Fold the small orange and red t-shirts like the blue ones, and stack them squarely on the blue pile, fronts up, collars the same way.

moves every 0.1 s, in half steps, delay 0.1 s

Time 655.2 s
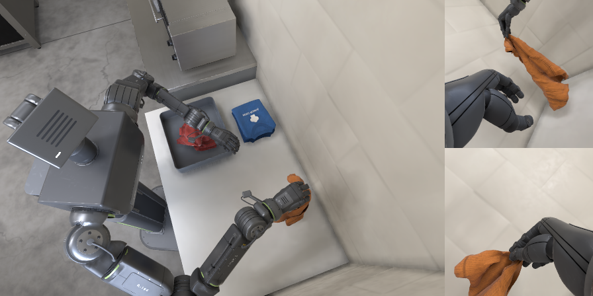C567 R552686296563567539557426535000t514537605i519544606m503541606r489538602l477540592e464699219 L499736348551579467434561543032t513483605i517439605m503439606r489438602l477437592e401710417

hold
hold
hold
hold
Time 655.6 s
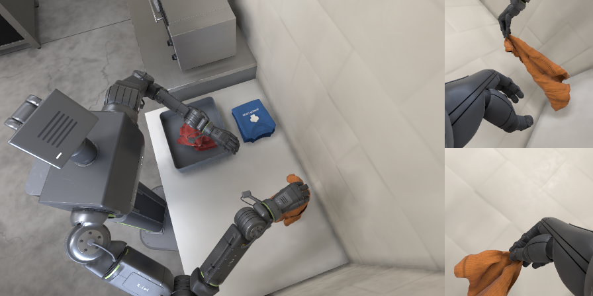C567 R552687296563567539557426535000t514537605i519544606m503541606r489538602l477540592e464700219 L498736348551579467434561543032t513483605i517439605m503439606r489438602l477437592e401711417

R496498501 L498500500
R487498509
R478498521500500502500
R466500539
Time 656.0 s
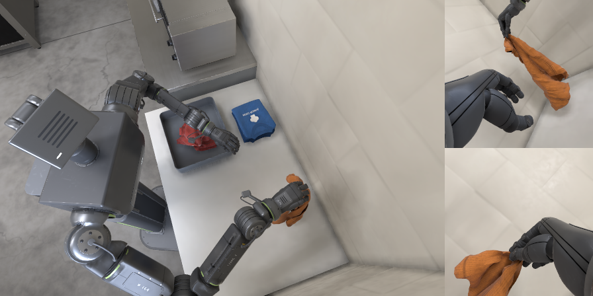C567 R552687297563567539557426535000t514537605i519544606m503541606r489538602l477540592e463701219 L499736348551579467434561543032t513483605i517439605m503439606r489438602l477437592e401711417

R457500551497498503500
R450504560497498505500
R447506563497498505500
R445510563496498507500
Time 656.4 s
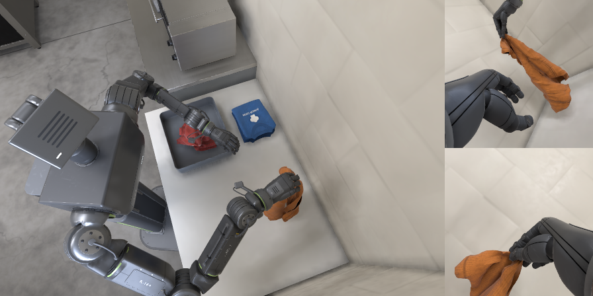C567 R546687305562569538559428536000t514537605i519544606m503541606r489538602l477540592e464703223 L498736348551579467434561543032t513483605i517439605m503439606r489438602l477437592e401711417

R445514563496498507500
R446520561496498507500
R449524557496498507500
R452532552494498509500e500516533
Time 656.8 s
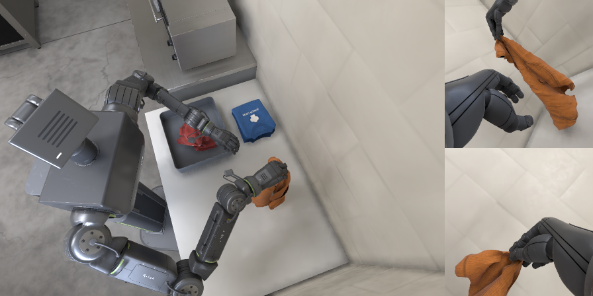C567 R538690314559572537561431538000t514537605i519544606m503541606r489538602l477540592e464707229 L498736348551579467434561543032t513483605i517439605m503439606r489438602l477437592e401711417

R458542545493496511500
R471556528490498514500 L499498498501500502500
R485568509490500516500 L499500498
R497574489490502516500 L497500495503500505500
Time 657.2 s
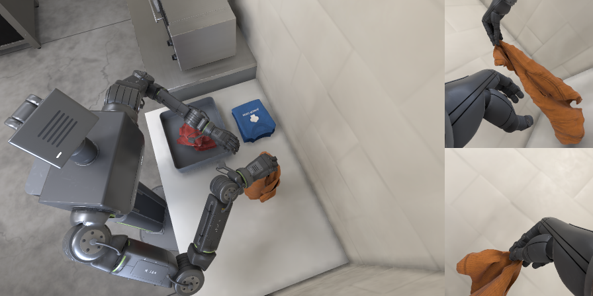C567 R532697321554577535564436542000t514537605i519544606m503541606r489538602l477540592e464710234 L498736348551579467433561543032t513483605i517439605m503439606r489438602l477437592e401711417

R501576478490502516500 L497502495
R503576472492502515500 L497502495503500505500
R503574470493502513500 L497502495
R504572466493502513500 L497502495503500503500
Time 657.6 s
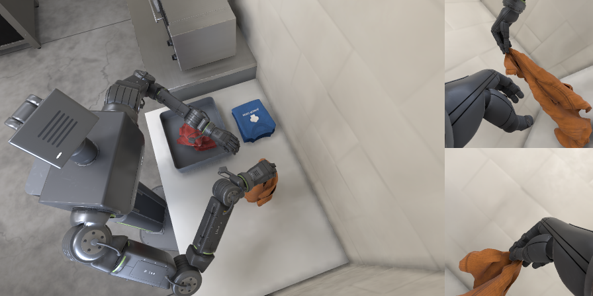C567 R532709319547583530570444544000t514537605i519544606m503541606r489538602l477540592e461712233 L498737348549581468432559544032t513483605i517439605m503439606r489438602l477437592e402711417

R505572464493502513500 L497504495503500503500
R505572462491502512500 L495504495503500505500
R508574461491504512500e487502476 L495504495503500505500
R508572459493502511500 L498504493504498507500
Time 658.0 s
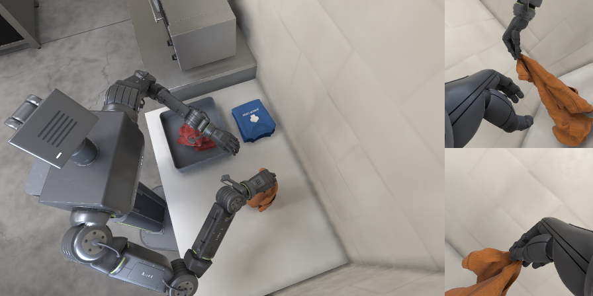C567 R533721313542587526574450545000t514537605i519544606m503541606r489538602l477540592e458714230 L498738347548582469431557544032t513483605i517439605m503439606r489438602l477437592e403711417

R509568457493502511500 L498506489506498508500
R509564453493502511500 L501508488508498510500
R510562451493502511500 L500510484507498512500
R511560447493502511500 L500512482507500512500
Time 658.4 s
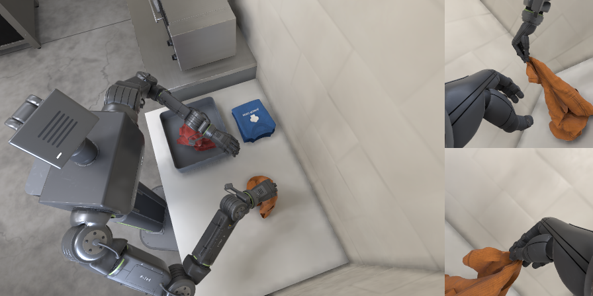C567 R534732307537590523577456546000t514537605i519544606m503541606r489538602l477540592e456714226 L498739346544585472428552545032t513483605i517439605m503439606r489438602l477437592e404713417

R511560445494502509500 L501512478507500512500
R512558441494502509500 L504514476507498512500
R515556440494502509500 L504516474507498512500
R515556438495502511500 L504516474507498512500
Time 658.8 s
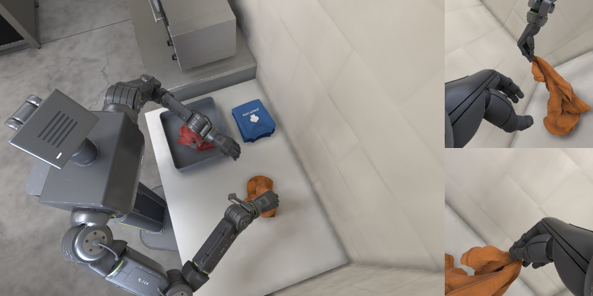C567 R536742298533592519580462547000t514537605i519544606m503541606r489538602l477540592e454713222 L499742343538589476424545547032t513483605i517439605m503439606r489438602l477437592e408715415

R515554440496502509500 L505516472508498510500
R514552442496502509500 L505516472508498510500
R512552441494502509500 L505518470508498510500
R513552439494502509500 L505518470507500512500
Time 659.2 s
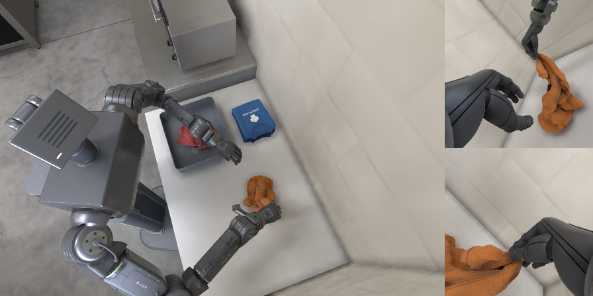C567 R539750289528595517582467547000t514537605i519544606m503541606r489538602l477540592e454712219 L500744339533592480421539547032t513483605i517439605m503439606r489438602l477437592e412719410

R513554439494502509500 L505518470507500512500
R513556439493502511500 L505518470507498512500
R512558441493502511500 L505518470507498512500
R512556441494502509500 L508518469507498512500
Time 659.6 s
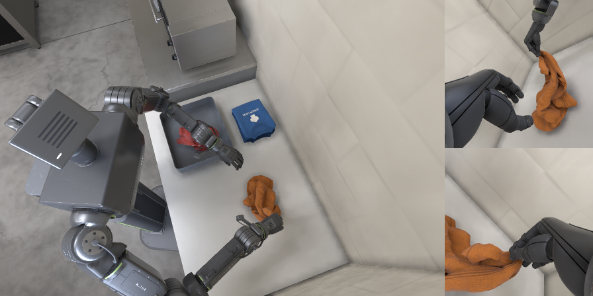C567 R541759280523596514584473547000t514537605i519544606m503541606r489538602l477540592e454710217 L501748335527595484418532548032t513483605i517439605m503439606r489438602l477437592e416723406

R512556441494502509500 L508518469505498512500
R512556441494500509500 L508518467505498512500
R512558441496500509500 L509520465507498512500
R512556443496500509500 L507520463507498512500
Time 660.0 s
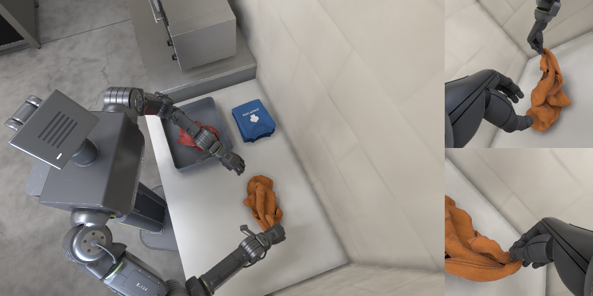C567 R543768270518598511585479548000t514537605i519544606m503541606r489538602l477540592e455708216 L502751330521597487416525548032t513483605i517439605m503439606r489438602l477437592e420727400

R510556443496500509500e524482512 L509522463507498512500
R512554443494502509500e527484517 L509522463508498510500
R510554443494502509500e525490523 L509522463508498510500
R512554443494502509500e521502534 L510522461505498512500
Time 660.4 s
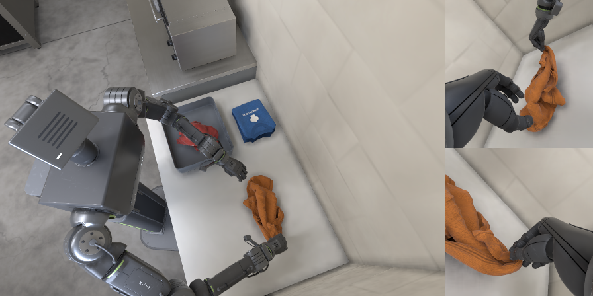C567 R545778261513599508586484548000t514538605i519544606m503541606r489538602l477540592e458705217 L504755324515598492414517548032t513483605i517439605m503439606r489438602l477437592e425730393

R512552443494500509500 L510522461505498512500
R510546451494500507500 L509520465506498510500
R505536462495500505500 L507516471504500507500
R501522478497500503500 L502510482503500505500
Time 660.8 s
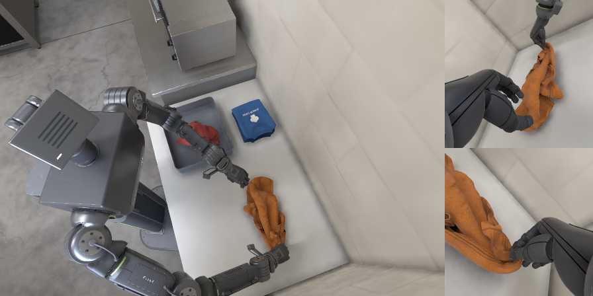C567 R547786253509599506587490548000t514538605i519544606m503541606r489538602l477540592e461706223 L505758319509599495413511548032t513483605i517439605m503439606r489438602l477437592e429732386

hold
L499500498
R498500501498500500500
hold
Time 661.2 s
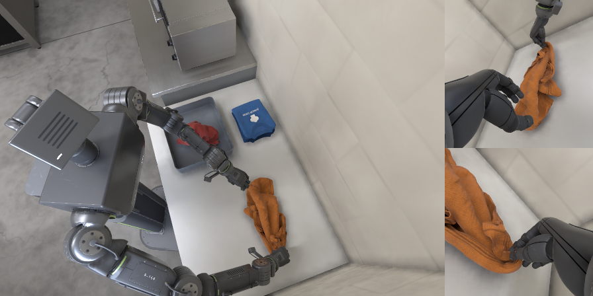C567 R547788251507600505587491548000t514538605i519545606m503541606r489538602l477540592e462708226 L506759317508600496413509548032t513483605i517439605m503439606r489438602l477437592e431732383

R498498500
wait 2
R498496501
R497494503 L497500503
hold
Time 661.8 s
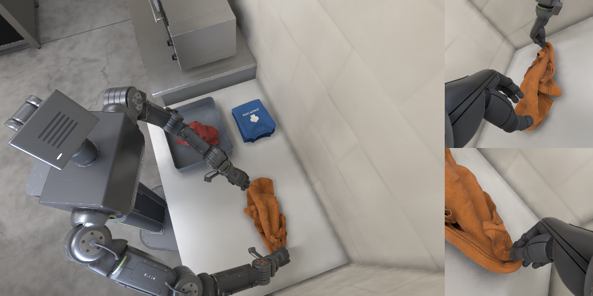C567 R547788251508600504587491549000t514538605i519545606m503541606r489538602l477540592e462708226 L506759317508600496413509548032t513483605i517439605m503439606r489438602l477437592e431732383

hold
hold
hold
hold
hold
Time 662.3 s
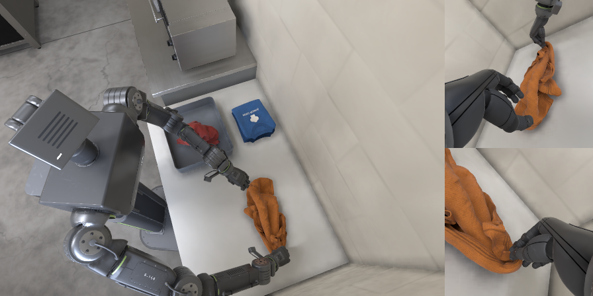C567 R547788251508600504587491549000t514538605i519545606m503541606r489538602l477540592e462708226 L505759317508600496413509548032t513483605i517439605m503439606r489438602l477437592e431732384

L506500491500498500500
L513504479500496500500
L524508463501494502500
L531514450501492502500
L535520441501490504500
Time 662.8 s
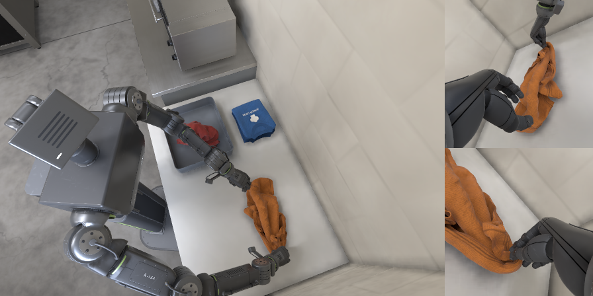C567 R547788251508600504587491549000t514538605i519545606m503541606r489538602l477540592e462708226 L507760315507600496412508546032t513483605i517439605m503439606r489438602l477437592e432733380

L538524439501490504500e548498438
L538530439503488505500e556490448
L537534443503488505500e560484455
L536540447503486505500e558480455
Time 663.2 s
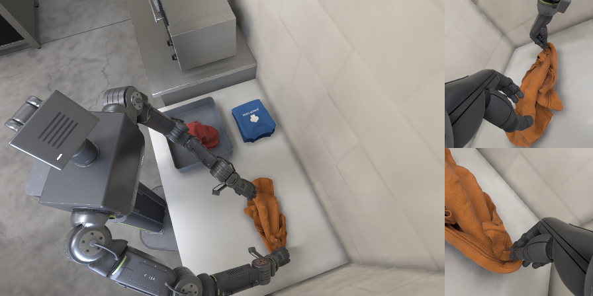C567 R547788251508600504587491549000t514538605i519545606m503541606r489538602l477540592e462708226 L513764305505600497409505542032t513483605i517439605m503439606r489438602l477437592e439733371

L535544451501486504500e547482450
L532550454501484504500
L528556460501484504500
L523564466501486502500
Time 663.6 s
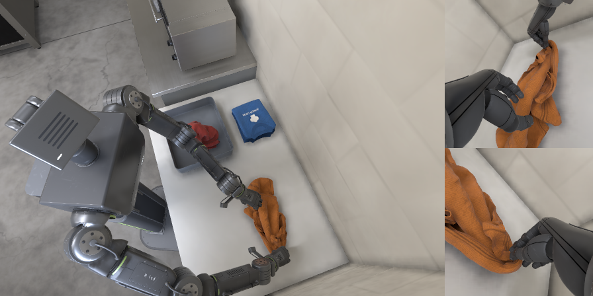C567 R547788251508600504587491549000t514538605i519545606m503541606r489538602l477540592e462708226 L519771297502600499406502535032t513483605i517439605m503439606r489438602l477437592e447730363

L516568475501490502500
L513572482502494500500
L507572487500496500500
L504562493
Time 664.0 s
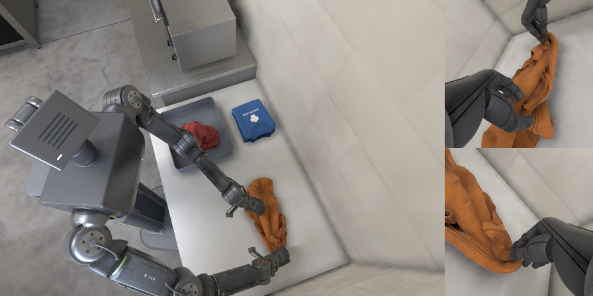C567 R547788251508600504587491549000t514538605i519545606m503541606r489538602l477540592e462708226 L522781292500600500404500529032t513483605i517439605m503439606r489438602l477437592e449729354

L501550496e513492482
L500530500e512492493
L500516502500498500500e511494497
hold
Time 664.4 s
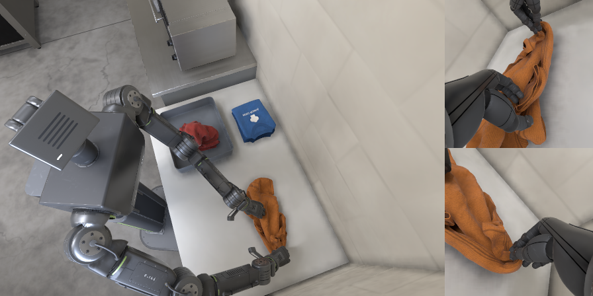C567 R547788251508600504587491549000t514538605i519545606m503541606r489538602l477540592e462708226 L523790291500600500404500528032t513483605i517439605m503439606r489438602l477437592e450728351

hold
L498498501
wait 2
R498504500500500502500 Lt500496500i500503500m500504500r500503500l500503500
R498512500 Lt500494500i500504500m500506500r500504500l500504500
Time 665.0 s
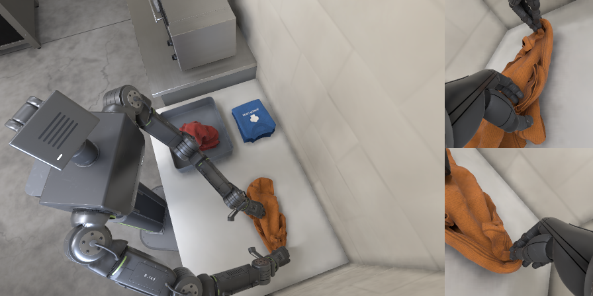C567 R547788251508600504587491549000t514538605i519545606m503541606r489538602l477540592e462708226 L523791291500600500404499527032t513483605i517439605m503439606r489438602l477437592e450728351

R498520500497500503500 Li500504500m500506500r500504500l500505500
R498522500497500503500 Lt500495500i500504500m500506499r500504500l500505500
R500522500497500503500 Lt500496500i500504500m500506499r500504500l500505500
R498522500497500503500 Lt500496500i500504500m500505500r500504500l500505500
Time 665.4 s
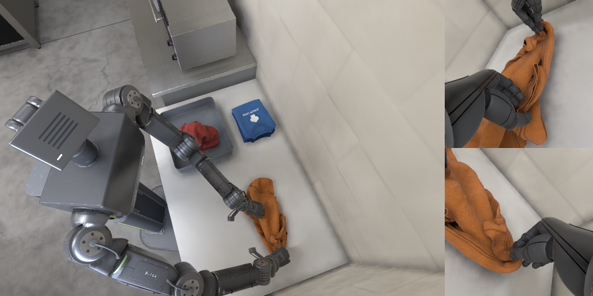C567 R547791250506600504587493549000t514538605i519545606m503541606r489538602l477540592e463709230 L523791291500600500404499527020t513477605i517443605m504446605r489443602l477442592e450728351

R496516501 Lt500496500i500504500m500505500r500504500l500505500
Lt499496500i500504500m500505500r500504500l500505500
Rt508548462 Lt499495500i500504500m500505500r500504500l500506500
Lt500495500i500505500m500505500r500504500l500506500
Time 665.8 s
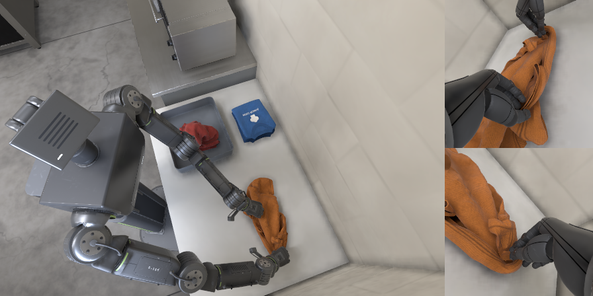C567 R547794250505600503587494549000t514538605i519545606m503541606r489538602l477540592e465710236 L523791291499600500404499527010t513472605i517448605m504452605r489448602l477448592e450728351

Lt500495500i500505500m500505500r500504500l500506500
Lt500495500i500505500m500505500r500504500l500506500
Lt500495500i500505500m500506500r500504500l500506500
Lt500493499i500506499r500505500
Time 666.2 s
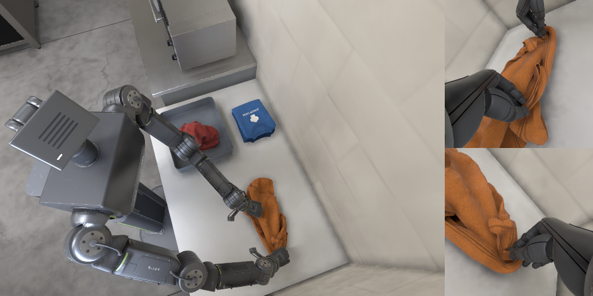C567 R547794250505600503587495549000t514538605i519545606m503541606r489538602l477540592e465710237 L523791291499600500404499527000t513468605i517454606m503457606r489453602l476456592e450728351

R495496503 Lt500492499i500507499r500505500
Lt500495499i500507498m500504498r501505500
Lt501486495m501506496r501504500
R495496503 Lt504464483i498518491m501511493
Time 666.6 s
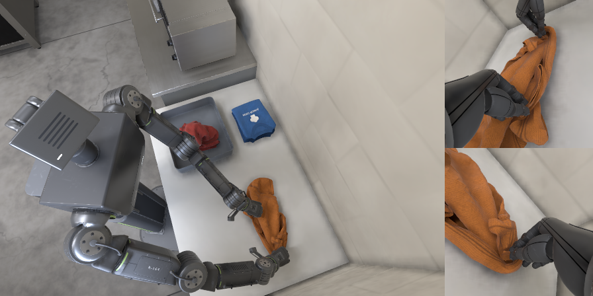C567 R547794250505600503587495549000t514538605i519545606m503541606r489538602l477540592e465710236 L523791291499600500404499527000t513468606i518456606m503460607r489460602l476460592e450728351

Lt507449467i496527485m502515491r500502500
R495496503 Lt508447461i496530482m501516490
Lm501515490
Lt508450461i496532481
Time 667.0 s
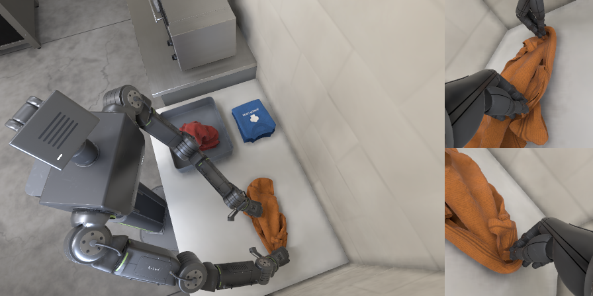C567 R547794250505600503587495549000t514538605i519545606m503541606r489538602l477540592e465710236 L523791291499600500404499527000t514464605i518454607m504462605r490462602l477460592e450728351

hold
Rt506541471i496475486m502490493r500503500l499503500
Rt502519489i498494496m501504498r499510501l496511501
Rt499491499i499512499m501516500r499518501l498518501
Rt499478500i499516499m501518500r500517500l500517500
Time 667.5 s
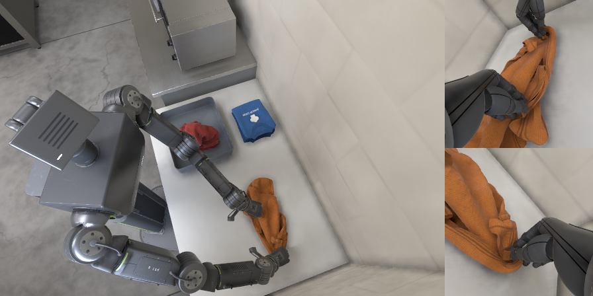C567 R547794250505600503587495549000t513538605i519546607m502543605r489542603l476544592e465710236 L523791291499600500404499527000t514464605i518454607m504463605r490462602l477460592e450728351

Rt499474500i498515498m502517500r501511499l502511499
Rt500483500i499508499m501508500r501508499l501506499
Rt500495500i500502500m500502500l501504499
Ri500499501
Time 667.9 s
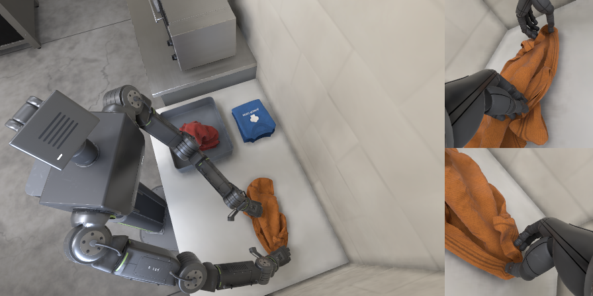C567 R547794250505600503587495549035t512516604i517563605m504563605r489560602l476562592e465710236 L523791291499600500404499527000t514464605i518454607m504463605r490462602l477460592e450728351

hold
Rt500501500i500499500
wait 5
R498484501
R498470501
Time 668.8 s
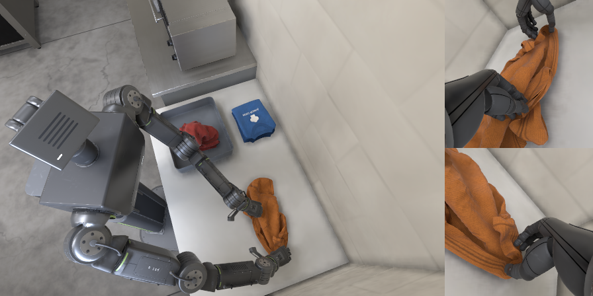C567 R547794250505600503587495549032t513517604i517561605m503562605r490562602l477564592e465710236 L523791291499600500404499527000t514464605i518454607m504463605r490462602l477460592e450728351

R496452501
R493438502
R493430504500498500500
R492428508500496500500e499456436
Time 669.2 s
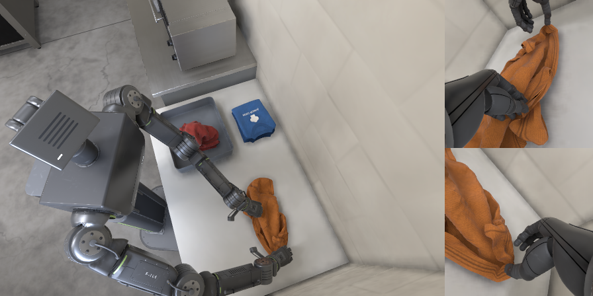C567 R548786250505600502587495549032t513517604i517561605m503562605r490562602l477564592e463706225 L523791291499600500404499527000t514464605i518454607m504463605r490462602l477460592e450728351

R488432522502490500500
R484440533501488502500
R480454538501488502500
R483466537500490500500
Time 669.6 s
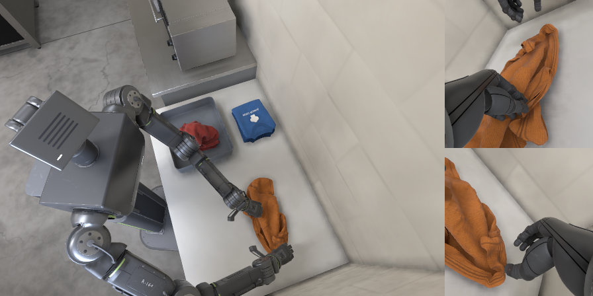C567 R546777253505600503585495553032t513517604i517561605m503562605r490562602l477564592e463701218 L523791291499600500404499527000t514464605i518454607m504463605r490462602l477460592e450728351

R488478526500492500500
hold
hold
hold
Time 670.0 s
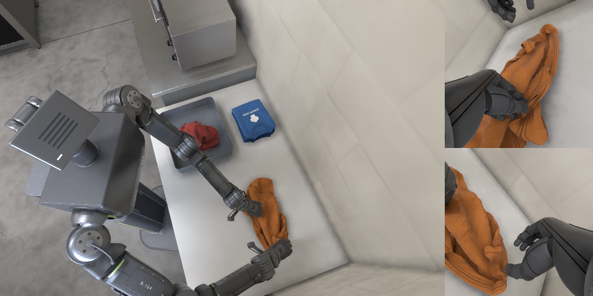C567 R545774257504600503583495556032t513517604i517561605m503562605r490562602l477564592e463699216 L523791291499600500404499527000t514464605i518454607m504463605r490462602l477460592e450728351

hold
hold
hold
R497500503
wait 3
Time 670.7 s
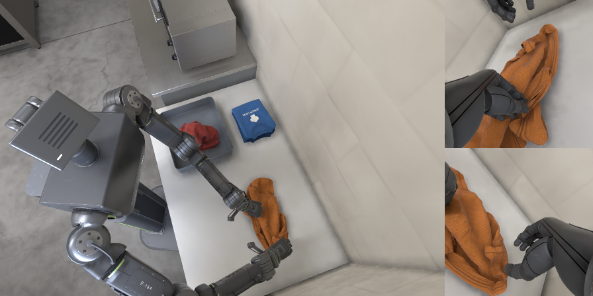C567 R545774257504600503582495556032t513517604i517561605m503562605r490562602l477564592e463699216 L523791291499600500404499527000t514464605i518454607m504463605r490462602l477460592e450728351

R499498504500502500500t500499500i500501500m500501500r500501500l500501500
R502502507500506498500t500494500i500506500m500506500r500506500l500506500
R505510512500512498500l500505500
R510520519501520496500l500504500
R514530526503528495500
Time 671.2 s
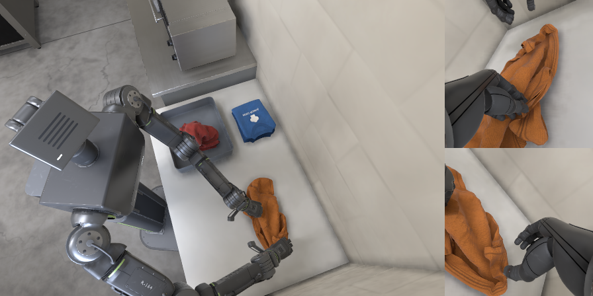C567 R545775257505600503584494554041t512513604i517566605m503566605r490566602l477568592e463699217 L523791291499600500404499527000t514464605i518454607m504463605r490462602l477460592e450728351

R516536527504532493500
R515542524504534493500
R510546517501528494500
R507548514501522496500
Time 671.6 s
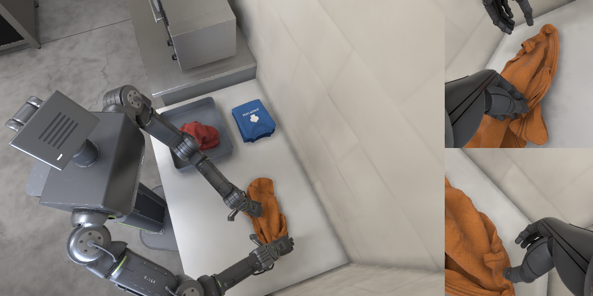C567 R548780261508600504591491540044t512511604i517567605m503568605r490568602l477570592e464703223 L523791291499600500404499527000t514464605i518454607m504463605r490462602l477460592e450728351

R504552509500516498500
R502552507500512498500
R501546506499510498500
R499536504
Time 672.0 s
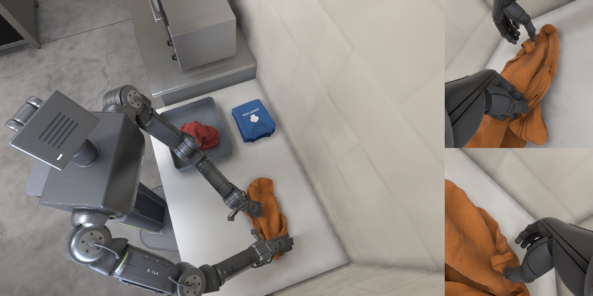C567 R550788262509599504595490530044t512511604i517567605m503568605r490568602l477570592e464708231 L523791291499600500404499527000t514464605i518454607m504463605r490462602l477460592e450728351

R497520503498504500500
R496510501
hold
hold
